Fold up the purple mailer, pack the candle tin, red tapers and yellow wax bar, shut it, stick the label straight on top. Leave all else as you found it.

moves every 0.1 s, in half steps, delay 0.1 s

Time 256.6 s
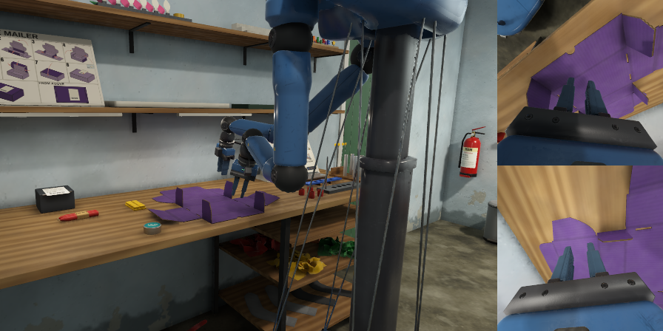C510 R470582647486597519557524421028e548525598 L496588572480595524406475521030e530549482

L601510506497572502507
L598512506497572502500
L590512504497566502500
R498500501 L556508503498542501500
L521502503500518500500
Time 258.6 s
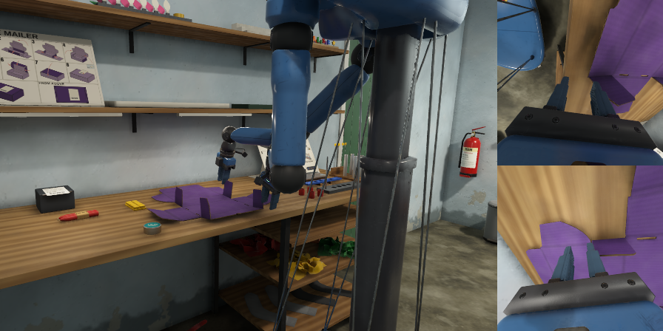C510 R471592646485597520558525422027e550526597 L521598579488594533441466573047e527549480

L479478529513498515505
L475480534514500517500
L472486536514502517500
L467490540517506518500
L463494542520510518500
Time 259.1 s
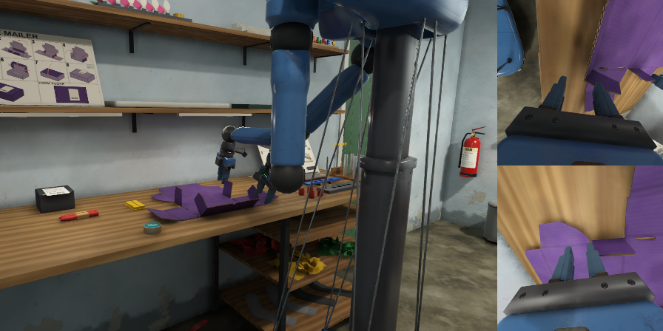C510 R471592646484597520558526422027e550526597 L514593587475586545448449569051e527549481

L465498538518512516500
L469504533519512514500
L473512528520510511500
R505504494 L477516523516510509500
R511494488498500497500 L484516518512508507500
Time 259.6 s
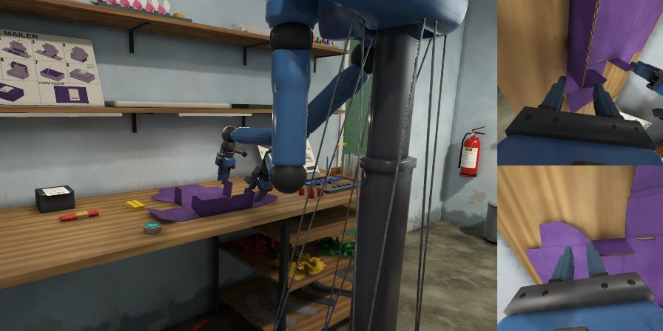C510 R471592646485597520558525422027e550526597 L506594596471572563463431562052e528549479

R515486480495500496500 L487516513508504504500
R519478475495500496500 L493510507
R521474471495500496500
R524480464494500495500
R526486460494500495500
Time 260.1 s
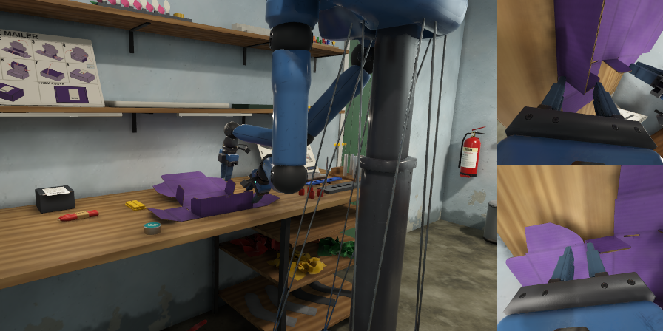C510 R476587639488598517558521421027e554531593 L505595598471569566465428560052e528549480

R530492458494500495500
R531496457492500496500
R535502452492500496500
R537510448491500494500
R539520447489500491500
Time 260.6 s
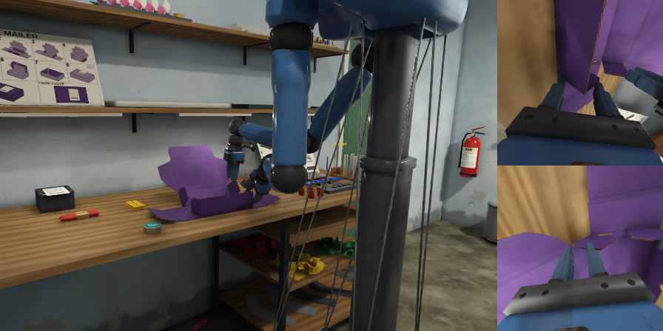C510 R484585627491599511559515420027e562537587 L505595598471569566465428560053e528549480

R539524447488500489500
R536522449489500491500
R533518456490500492500
R528518464491500494500
R520516472
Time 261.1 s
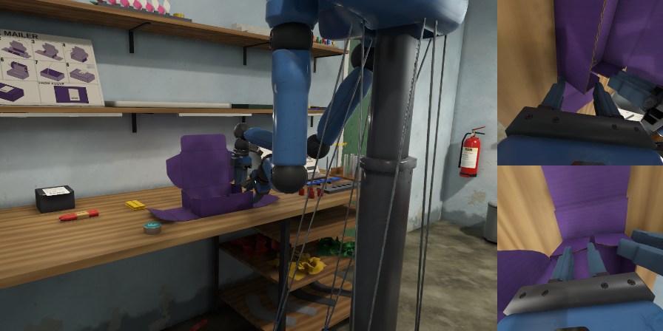C510 R493589616497600503559504420028e567540584 L505595598471569566465428560053e528549480

R513514484508500504500
R505510494515500511500
R502508499510500508500
L497500495499500498496
L485474474499490491500
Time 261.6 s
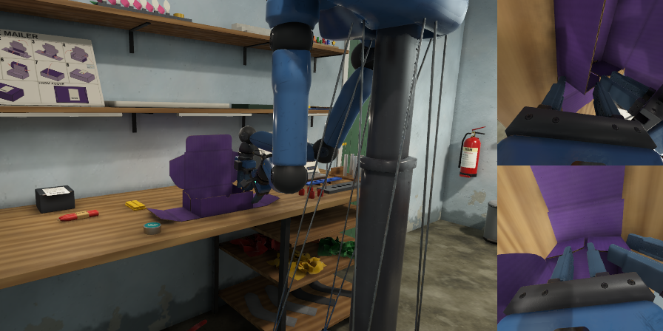C510 R495592613492599510559513420028e574544579 L505595597471569566465428560052e528549479

L471446450500476483490
L450444437500460471489
L430456436499446462490
R500504500 L419464439499440460500
L416470441498438458492
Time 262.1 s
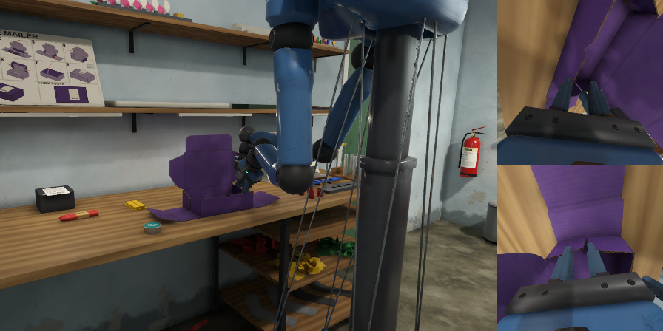C510 R495591613492599510559512420028e574544579 L492583583468577555431441543032e531548474

L414478445498440458500
L409486448499444462495
L399504455499450467500
L391520461500456471495
L386528464498460472500
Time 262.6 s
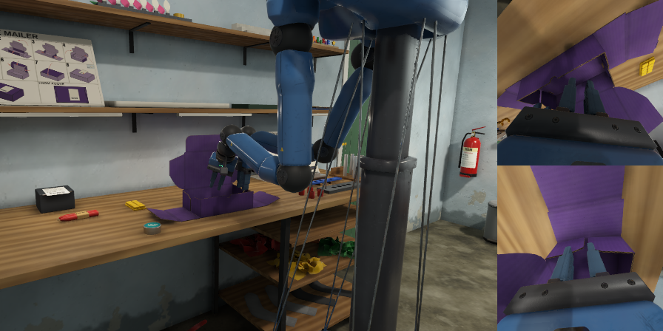C510 R495591613493599510559512420028e574544579 L464581568475589539403474495014e531550489

L385530467498462475495
L385532467498462475500
L385532467499464474500
L385530467499464474500
L387530466498462475491
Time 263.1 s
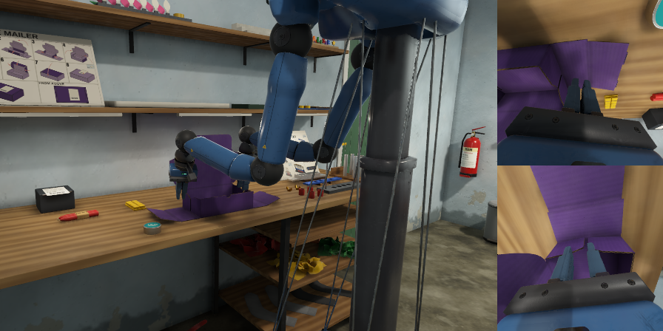C510 R495591613493599510559512420028e574544579 L432590559486594531408499462009e509547502

L391528468499462477500
L400524471500466478500
L437514482499480488500
L477506494498492497500
hold
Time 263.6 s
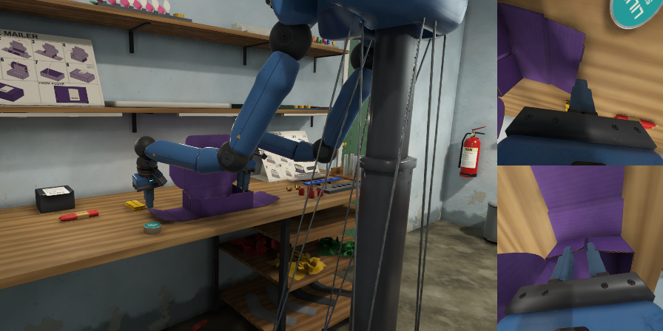C510 R495591613493599510559512420028e574544579 L412595553494596528420513441000e490540507

L501498502
hold
hold
hold
hold
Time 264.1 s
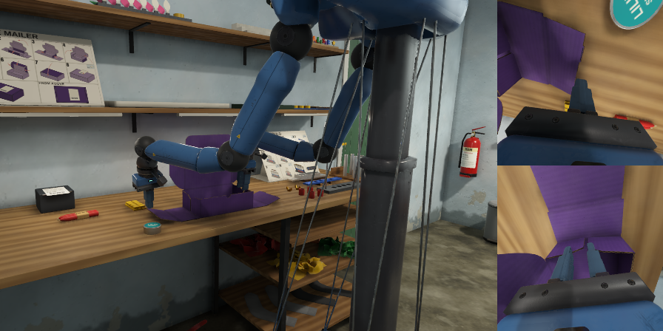C510 R495591613493599510559512420028e574544579 L412595553494596527420512441000e489540507

L495532503500502500500
L495560506
L502554511499502503500
L511532512501502502500
L512502511507502495500
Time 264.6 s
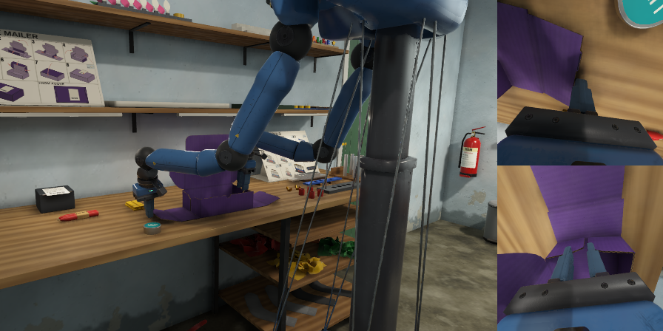C510 R495591613493599510559512420028e574544579 L412606555494596528419511442000e489540508

L512474511517500489500
L521454517523498487500
L536444524524496486500
L546440532525496488500
L551442536523496491500
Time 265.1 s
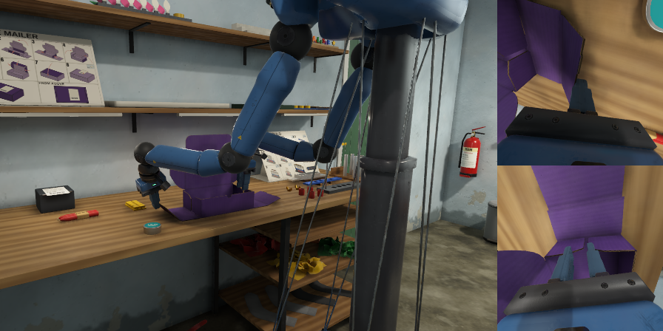C510 R495591613493599510559512420028e573544579 L419594560503589546422531445000e492542505

L557444541517496496500
L563450547512496499515
L567460549510498500500
L567472549508498502540
L567482549507498503500
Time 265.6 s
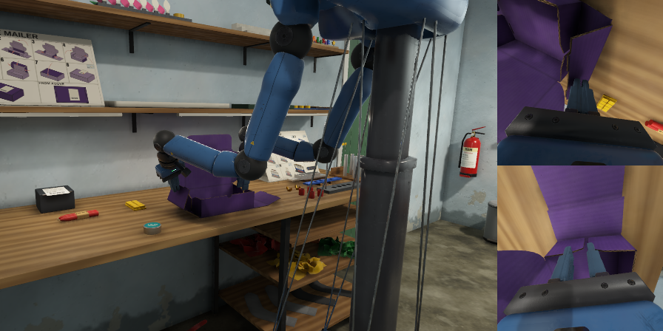C510 R495591613492599510559512420028e573544579 L434582571502583555424537446010e502546504

L562492545504498502540
L542514530504498502534
L522534519507498503524
L515542511507498503500
L514544510503498505486
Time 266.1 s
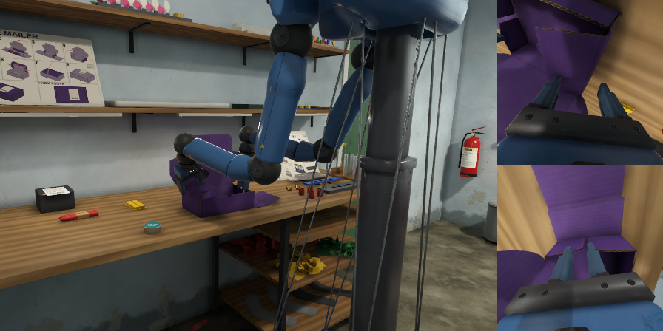C510 R495591613492599510559512420028e574544579 L446586579498580560425538447070e514548501

L514540510498500508500
L514534510492500510481
L506530505487500513500
R500506500500500500496 L500530500484502516485
R500508500503500501500 L498534497481502515500
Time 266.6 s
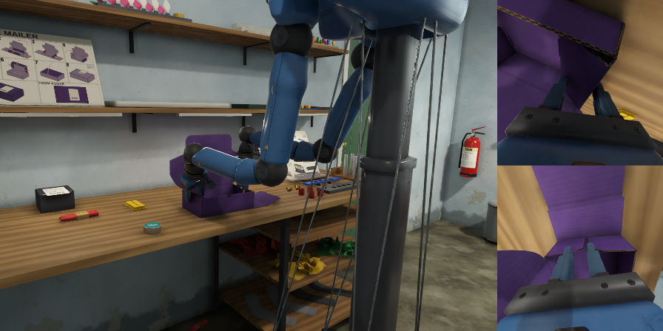C510 R495591613492599510559513420028e574544579 L448595581488583554421525444046e518549500

R498510501503502501492 L497538499479502515494
R498508501502502503500 L497536499478502517500
R499508503502502503500 L498532501479500519496
L496524498484500516500
L493518497491500511488
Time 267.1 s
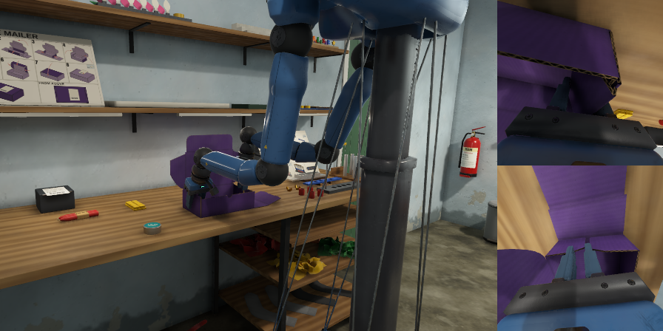C510 R495592613490599513557516420020e575544579 L448603580475589538418502442037e518549501

L491512494
L491506494498498501490
L487504492500498500490
R498508501 L486502493502500499490
L489502495502500499490
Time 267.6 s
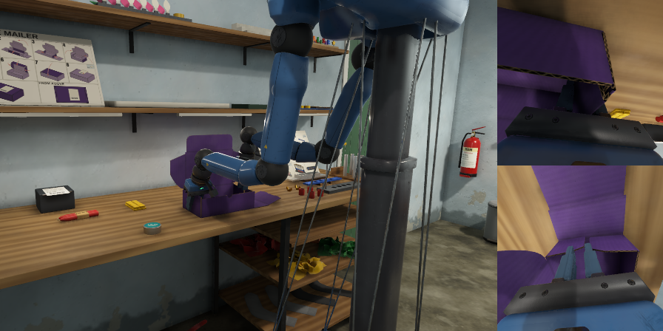C510 R495591613490599512557516420020e575544579 L446604579474589536418500442022e518549501

hold
L494500499
L494500499501500502491
L496500501501500502491
L496498501501500502492
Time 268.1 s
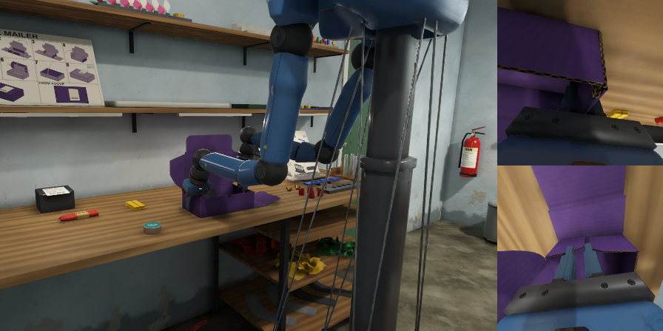C510 R495592613490599512557516420020e575544579 L445604578474589537418501442015e518549501

L496498501501500502493
L497498502501500502493
L498496501
L498496501
hold
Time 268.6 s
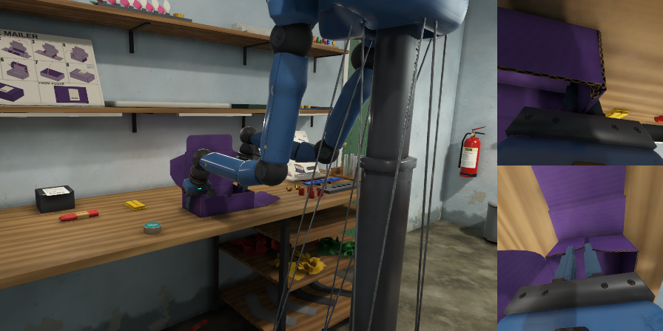C510 R495592613490599513557516420020e575544579 L445603578474589537418500442013e518549501

hold
hold
hold
hold
hold
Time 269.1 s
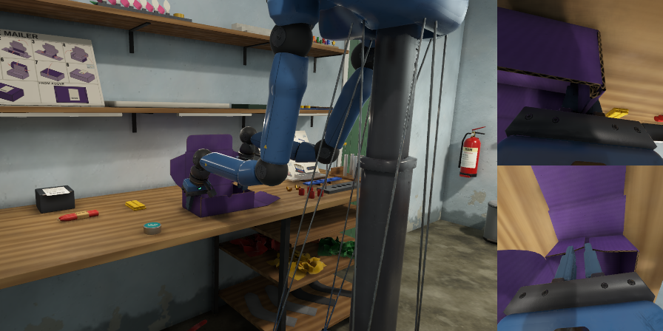C510 R495592613490599513557516420020e575544579 L445603578474589537418500442013e518549501

hold
L495510503507500503508
L493520505511500505500
L493522505511498509500
L493528505514498510500
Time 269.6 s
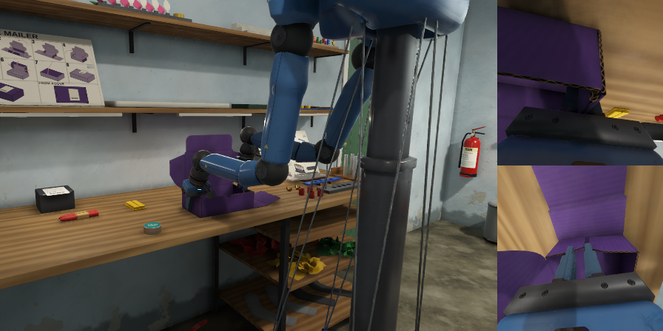C510 R495592613490599513557516420020e575544579 L444604579472587540418500443013e518549501

L495532503512498507508
L497536502
L498534501505500504508
L498534501505500504524
L496532501503500505500
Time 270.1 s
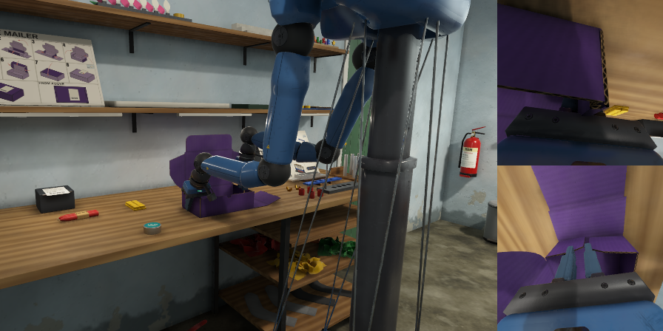C510 R495592613490599513557517420019e575544579 L444604579469585543419500442020e519549500

L496530501502500506500
L494528499501500512500
R498502501500502500500 L492526498498502516500
R505474504503508512500 L493524497497502514500
R514442510506518523500 L494522499498500511500
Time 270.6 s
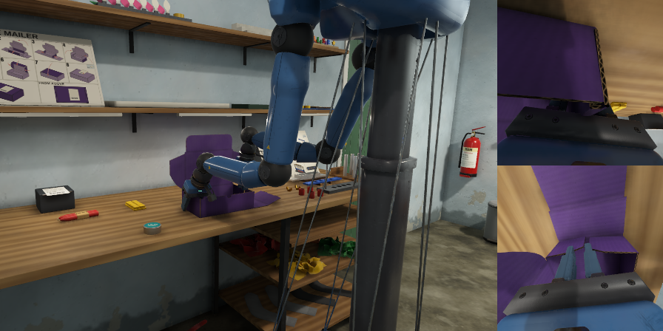C510 R496591613489598514556518419020e575545578 L443604579464585539419491442038e520549500

R528444520504534524500 L498518501503500501500
R542464530499550523500 L501514502505500494500
R551478536496560522500 L501512502507500495500
R554484536494564519500
R554490536492564517500
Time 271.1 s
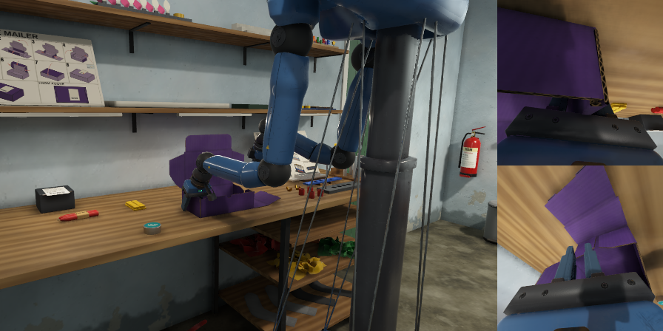C510 R507579619475594523513527404020e589548575 L443604579465585539419493442038e520549500

R554498536491564516497
R549518539486564515496
R541536540480562514500
R539550539476560511500
R537556540475560510500
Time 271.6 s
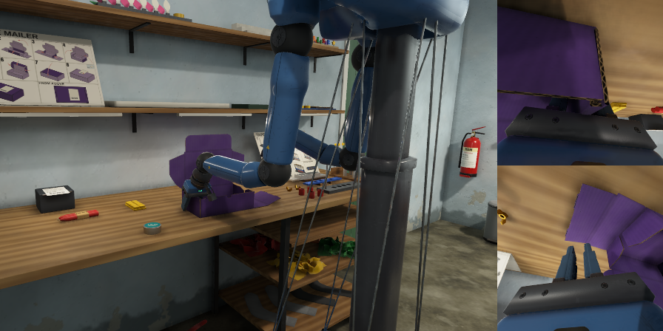C510 R521583630476594525452511413016e598549572 L443604579465585539419493442038e520549500

R535556537475558510497
R531550535477554509500
R519530521486534505497
R506512508496514501500
R499504503500504500497
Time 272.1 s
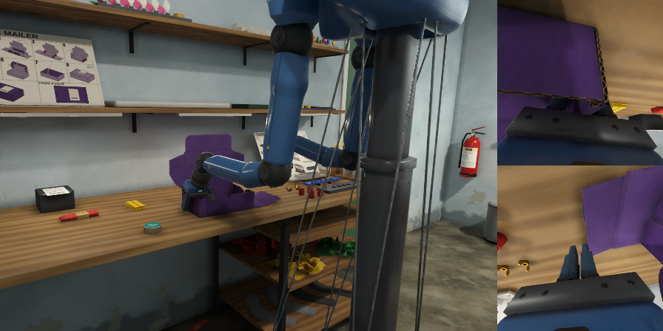C510 R529595638479596517419492442010e598549573 L443604579465585539419493442038e520549500

hold
R498500501500500500497
hold
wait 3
R496502501
hold
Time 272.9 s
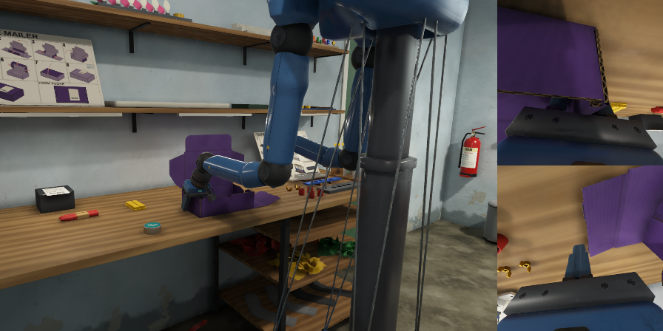C510 R529595638479596517419492442000e598549573 L443604579465585539419493442038e520549500

hold
hold
R499532496497502502500
R498562489496504505500
R492556484496502505500
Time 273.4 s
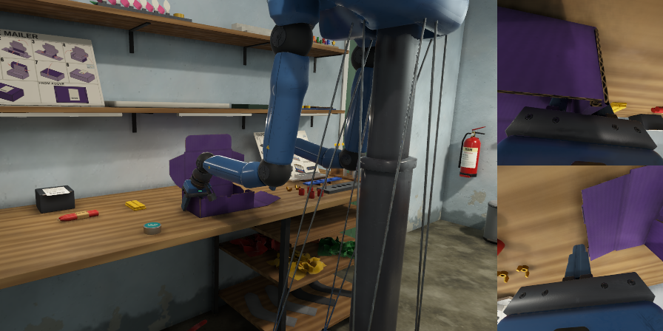C510 R528602637477596516418490444000e599550573 L443604579465585539419493442038e520549500

R486532483498502504500
R487502487497502509500
R487476492497502517500
R475454485497502524500
R463442477498502528500
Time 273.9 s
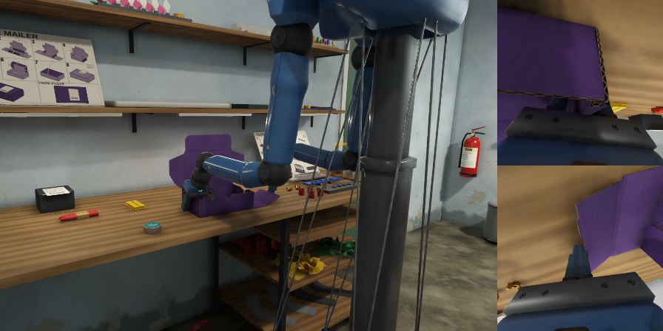C510 R525600633465593514419478445000e602550570 L443604579465585539419493442038e520549500

R453440469498504528500
R448442466499504523500
R441446460501502516500
R435450457503502512515
R431460455506504508500
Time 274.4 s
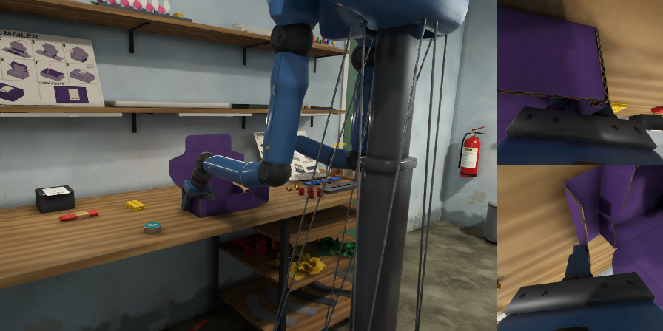C510 R512586625449585515423464447000e604550568 L443604579465585539419493442038e520549500

R431472455506504505540
R431482455503502505500
R436494459502500503540
R456514472505502504533
R475532485505502504523
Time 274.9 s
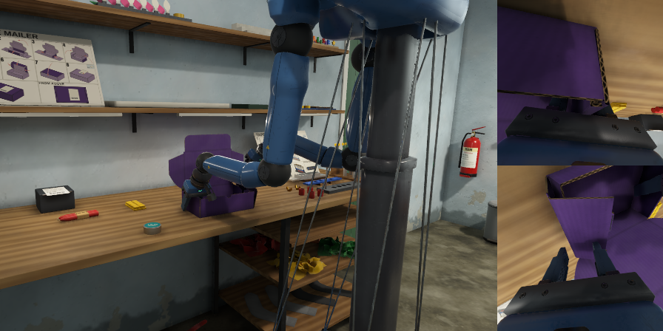C510 R494581612446581522423463448062e598550570 L443604579465585539419493442038e520549500

R486544490505502504500
R484546491504502502486
R484540491504500495500
R486532493508500490481
R492530496509500484500
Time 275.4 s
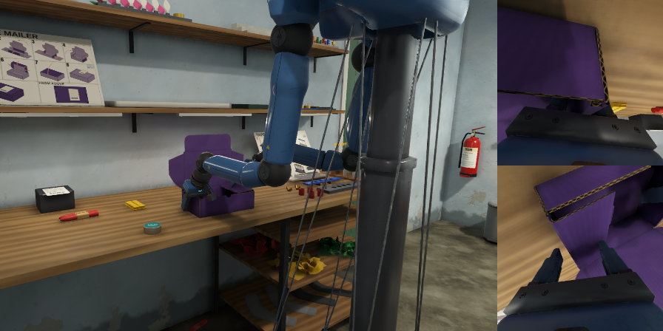C510 R491591610446580526423465447070e598550570 L443604579465585539419493442038e520549500

R497532499508498480475
R499534503508498476500
R501536502508498473490 L500514500
R499536503510498472500
R498536501509498474497
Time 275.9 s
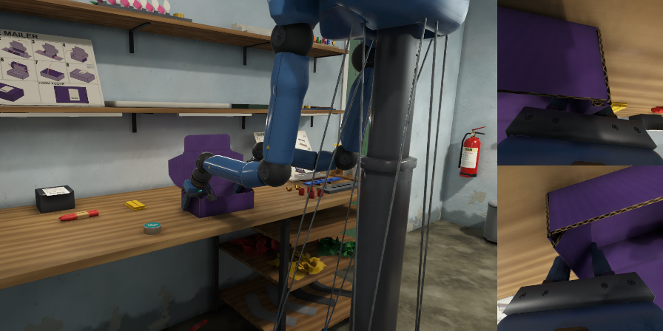C510 R491599610464587533418487444039e591549572 L443604579465585539419493442038e520549500

R502526503508500480500
R502518503508500487490
R506512505
R506506505499500498490
R510504508499502498490
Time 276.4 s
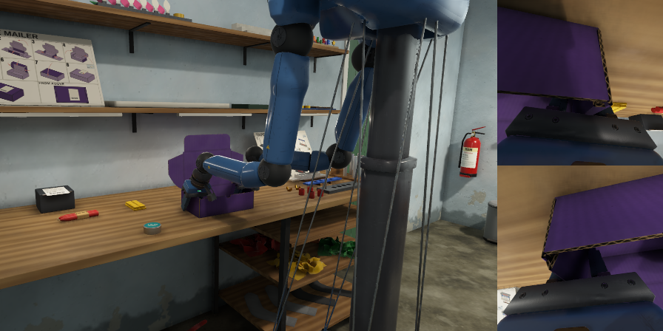C510 R492604611475589538418501443027e585548572 L443604579465585539419493442038e520549500

R510504510498500501490
R508502509501500502490
hold
R503500505502500499491
R502500506502500499491
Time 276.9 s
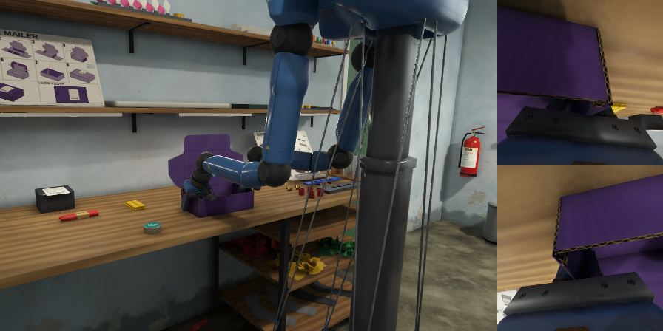C510 R493604612474589537417500444016e586548572 L443604579465585539419493442038e520549500

R501500504502500499492
R501500504500500500492
R501500504500500500493
R501498504
hold
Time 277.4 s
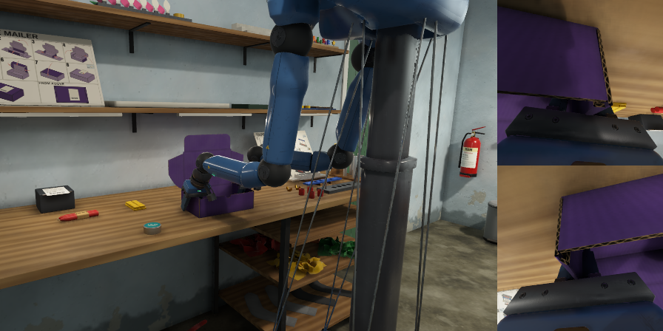C510 R494604612474589537417500444013e586548572 L443604579465585539419493442038e520549500

hold
R499498503
hold
hold
R499498503
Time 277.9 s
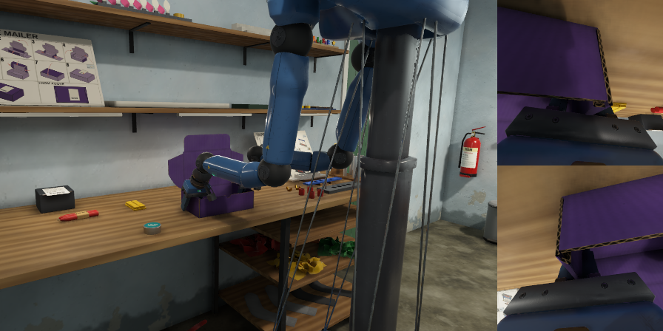C510 R494604612475589537417500443013e586548572 L443604579465585539419493442038e520549500

hold
hold
hold
hold
hold
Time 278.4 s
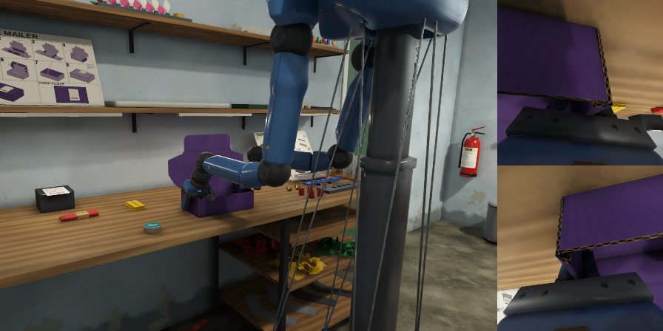C510 R494604612475589537417500443013e586548572 L443604579465585539419493442038e520549500

R499508506505500504508
R498518508510500508500
R498522511514500510500
R498528511514500510500
R500532510510500508508
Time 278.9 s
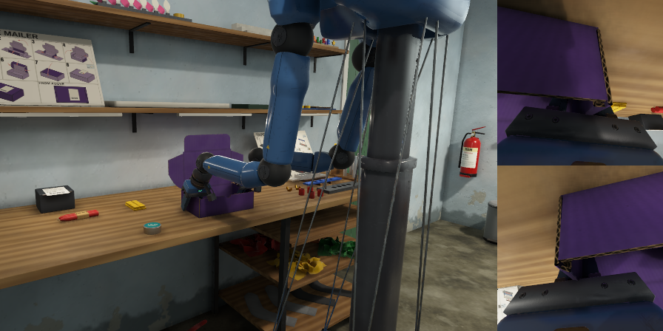C510 R493604613471586542417500444014e587548572 L443604579465585539419493442038e519549500

R500534507
R500534507507500503508
R502534506507500503524
R503532508507500500500
R504530509509500499500
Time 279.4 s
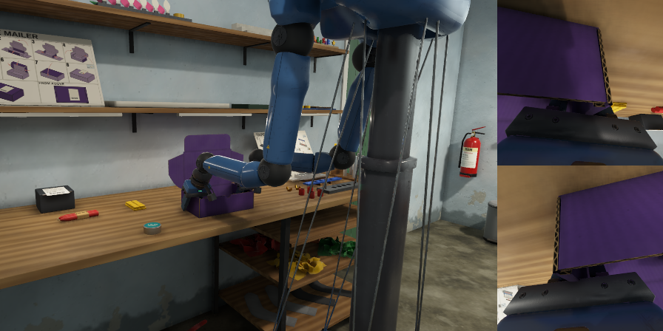C510 R493604613471586542417500444038e587548572 L443604579465585539419493442038e519549500

R506526513514500495500
R509524513518500490500
R508522512516500492500
R507518510513500494500 L502510499
R505500504503500501500 L504494499501502497500
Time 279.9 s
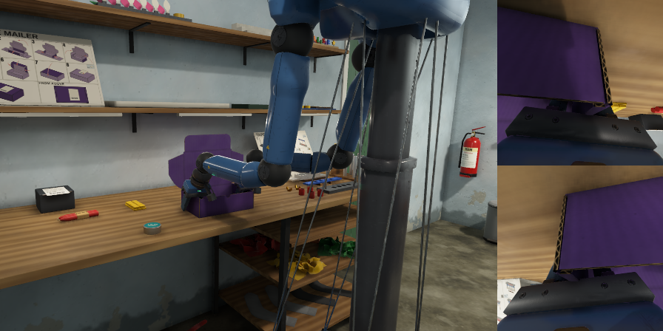C510 R494604614477585547418509443038e586548572 L443604579465585539419493442038e519549500

R502480499495500506500 L508476497499502491500
R498460494490502510500 L509462499500502490500
R500454490488502508500 L511460498500502490500
R502470492492500506500 L508472497
R501488497 L502488499501500497500
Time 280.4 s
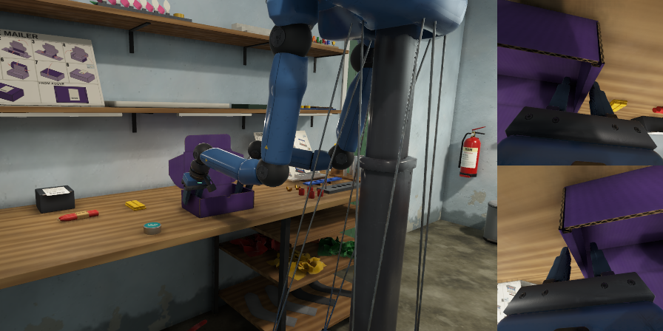C510 R494597612474588540417501444038e587548572 L445596578473588539417499444038e519549500

R498496501
R498498501500500500500 L498502501
hold
R500500500 L502500499
hold
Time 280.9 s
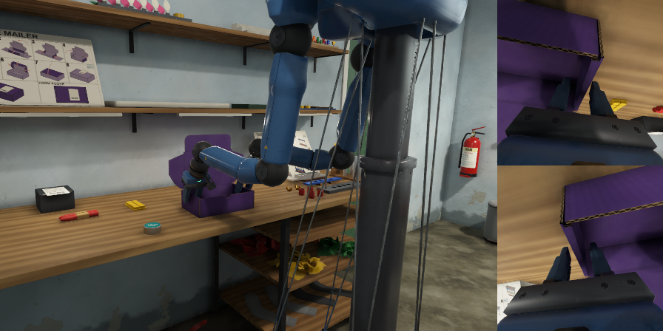C510 R494596612473588539418500443038e588548572 L445596578473588539418500443038e518549500

hold
hold
hold
hold
R502500499
L500500500
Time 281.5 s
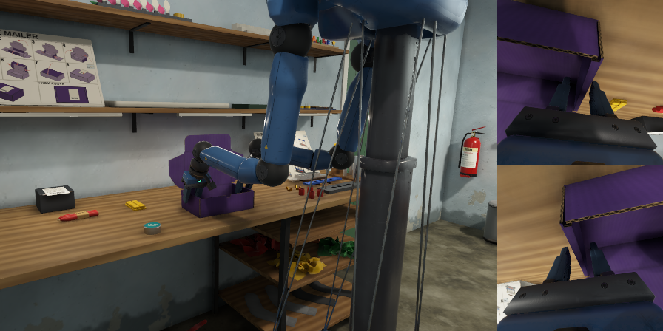C510 R494596612473588539418500443038e588548572 L445596578473588539417500443038e519549500

hold
hold
R498452504 L495462493499500498500
R496410505 L490428482496500498508
R497432502 L481436457493498497500
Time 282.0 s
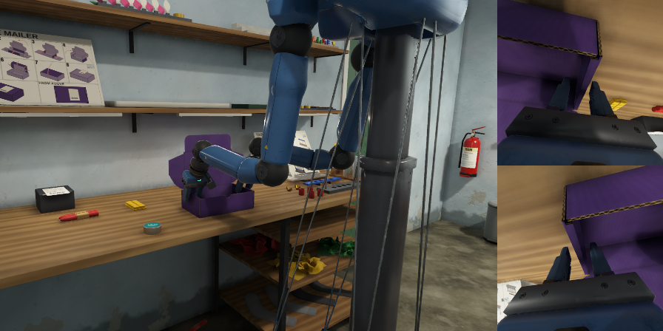C510 R494589613473588539418500443038e586548572 L444590577474588539417500444038e518549501

L470466428491498494517
R500498500 L462486409489498491500
R500500500 L460498402489496491508
L461512401487496492500
L462524402487498492508
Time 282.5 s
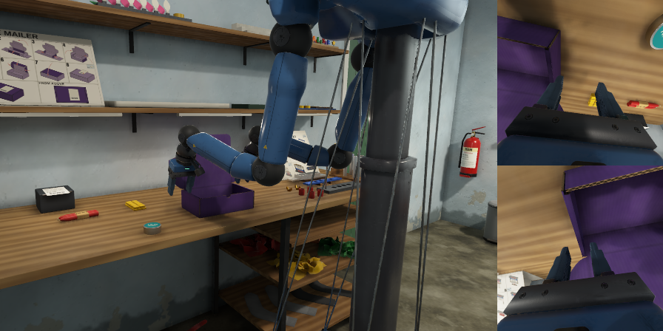C510 R494583613473588539418500443038e586548572 L435584555479593530419501441063e515549499

L464538404487498492500
L463546407487496492508
L465548410487496492500
L468544418488498493500
L480528449
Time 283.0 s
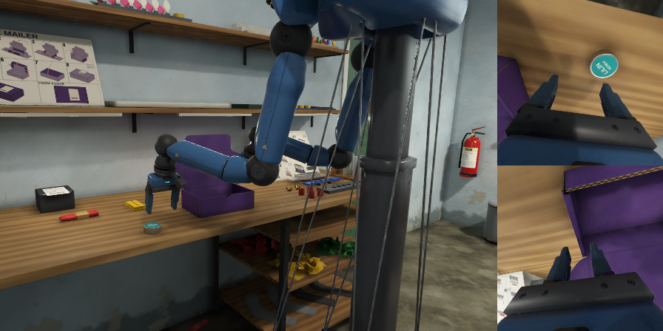C510 R494583613473588539418500443038e586548572 L425595530487597519420501440079e509548497

L494510480497498499500
hold
L500500500
L500500500
hold
